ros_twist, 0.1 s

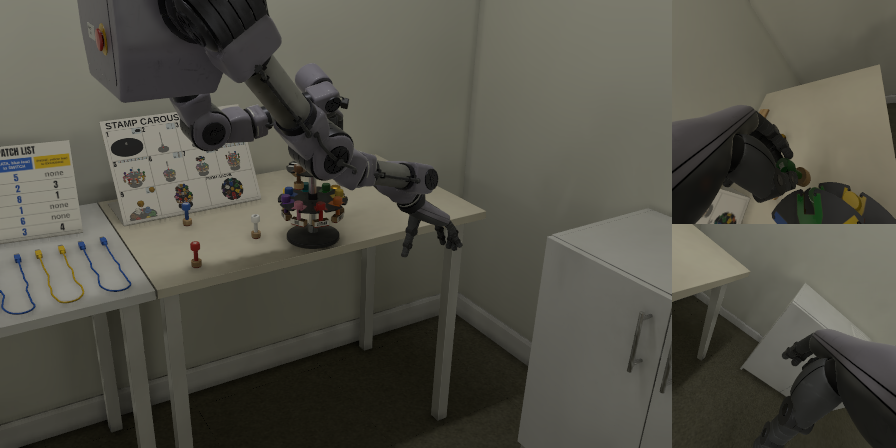R 604 16 891, 0 0 -100, 100 0 0, 96, tips 15 -12 123, 26 105 124, 5 106 125, -16 106 122, -40 102 103. L 565 402 1033, 0 0 -100, -75 -66 0, 17, tips 15 -31 124, 22 -61 125, 5 -65 125, -12 -42 58, -28 -39 53. Base. Camera -311 -1171 1608, 45 80 -41, 87 -49 1

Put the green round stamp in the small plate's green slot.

right_twist: {linear: {x: 0.000, y: 0.000, z: 0.000}, angular: {x: 0.00, y: 0.00, z: 0.00}}
right_gripper: {position: 0.096}
right_thumb: {thumb_x: 0.000, thumb_y: 0.000, thumb_z: 0.000}
right_index: {index_x: 0.000, index_y: 0.000, index_z: 0.000}
right_middle: {middle_x: 0.000, middle_y: 0.000, middle_z: 0.000}
right_ring: {ring_x: 0.000, ring_y: 0.000, ring_z: 0.000}
right_little: {little_x: 0.000, little_y: 0.000, little_z: 0.000}
left_twist: {linear: {x: 0.012, y: -0.025, z: -0.009}, angular: {x: -0.02, y: 0.04, z: -0.10}}
left_gripper: {position: 0.003}
left_thumb: {thumb_x: 0.000, thumb_y: 0.000, thumb_z: 0.000}
left_index: {index_x: 0.000, index_y: 0.000, index_z: 0.000}
left_middle: {middle_x: 0.000, middle_y: 0.000, middle_z: 0.000}
left_ring: {ring_x: 0.000, ring_y: 0.000, ring_z: 0.000}
left_little: {little_x: 0.000, little_y: 0.000, little_z: 0.000}
cmd_vel: {linear: {x: 0.000, y: 0.000}, angular: {z: 0.00}}
